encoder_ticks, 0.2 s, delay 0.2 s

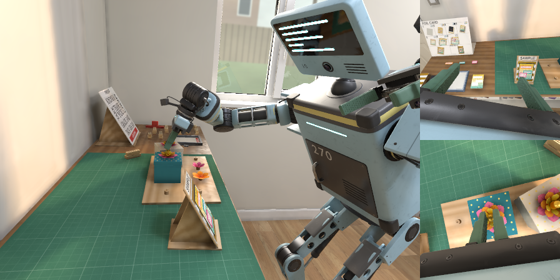R joints 100 37 -49 97 -129 104 54, 630 -257 137, 43 -8 -90, -20 -98 -1, 13. L joints 54 105 28 142 -91 68 38, 405 307 387, 89 -10 -45, -25 -92 -30, 110. Torso joints 340. Base. Camera 797 608 430, -34 -89 -29, -94 33 7
3185,2467,1487,3156,581,3229,2659,13,2662,3240,2369,3668,1011,2822,2482,110,340,0,0,2048

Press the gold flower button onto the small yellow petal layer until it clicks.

3174,2469,1484,3159,575,3218,2661,8,2662,3240,2369,3668,1011,2822,2482,110,340,0,0,2048
